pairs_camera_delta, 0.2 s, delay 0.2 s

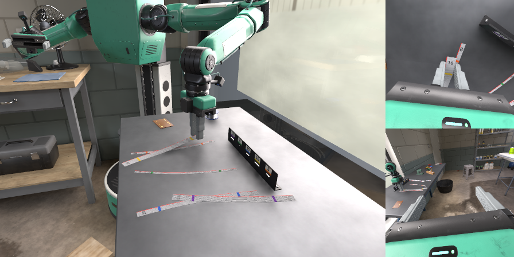R -613 -305 844, 39 46 -80, -92 8 -39, 110. L 13 14 684, 0 91 41, 55 35 -76, 20. Camera 1173, -1 -91 -41

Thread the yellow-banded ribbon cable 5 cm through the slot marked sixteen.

R: position x=+1 y=+0 z=+0 rotation rx=-0.1 ry=+0.0 rz=+0.0 | L: position x=+42 y=+23 z=-75 rotation rx=-0.2 ry=+8.0 rz=+3.4 grip=-4
